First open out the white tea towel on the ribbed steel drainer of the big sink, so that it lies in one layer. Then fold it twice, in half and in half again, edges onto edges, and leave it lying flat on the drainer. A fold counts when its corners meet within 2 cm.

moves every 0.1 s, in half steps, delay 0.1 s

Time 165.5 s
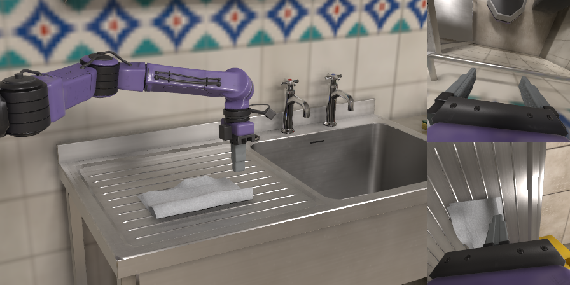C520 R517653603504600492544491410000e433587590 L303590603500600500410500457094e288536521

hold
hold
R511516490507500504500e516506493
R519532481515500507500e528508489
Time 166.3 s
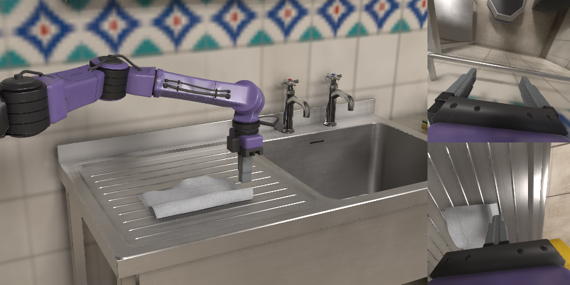C520 R522661599499600502543503410000e442589586 L303590604500600500410500457094e288537521

R495534511
R488524519
R487516525
R486512527
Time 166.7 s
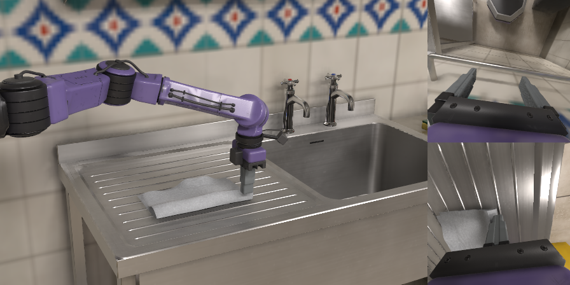C520 R521666600498600505544505410000e442590586 L303590604500600500410500457094e288537521

R486510527
R487510525
R488510523
R489512521
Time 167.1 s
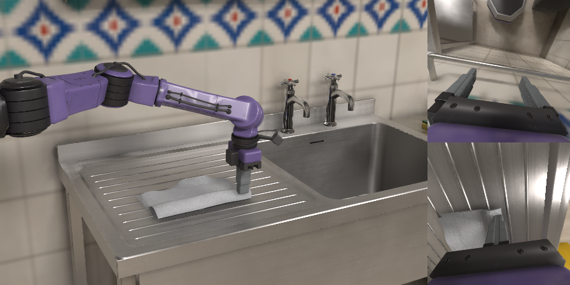C520 R519669605498600504544505410000e440592587 L303590604500600500410500457094e288537521

R490514520
R492516516
R495512511
R497506505
